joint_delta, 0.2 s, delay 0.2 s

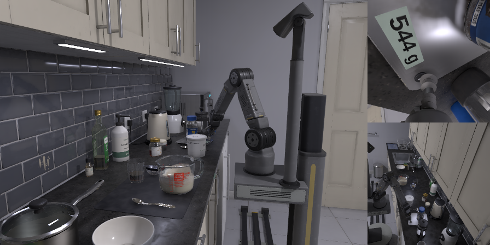R joints 43 19 -11 119 15 13 38, 363 -394 27, 30 -38 -87, 91 -18 39, 40. Torso joints 457. Base. Camera 172 1309 442, 21 -96 -17, -98 -21 -1

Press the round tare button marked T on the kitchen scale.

R509516510493507490493500 B500500500
